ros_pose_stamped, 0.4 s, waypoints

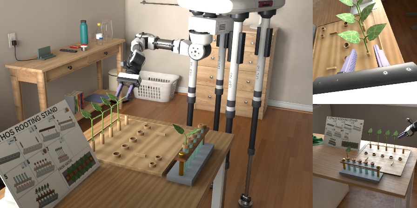R 780 6 172, 70 35 -63, 45 -89 0, 44. Base. Camera 1785 1393 775, -62 -70 -35, -75 66 2
pose: {position: {x: 0.7805, y: 0.0058, z: 0.1717}, orientation: {x: -0.878, y: -0.206, z: -0.420, w: 0.100}}
gripper: {position: 0.0443}
base: {forward: 0.0000, left: 0.0000, turn_left: 0.000}

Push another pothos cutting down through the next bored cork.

pose: {position: {x: 0.8174, y: 0.0233, z: 0.1448}, orientation: {x: -0.882, y: -0.203, z: -0.411, w: 0.110}}
gripper: {position: 0.0203}
base: {forward: 0.0001, left: 0.0002, turn_left: 0.000}
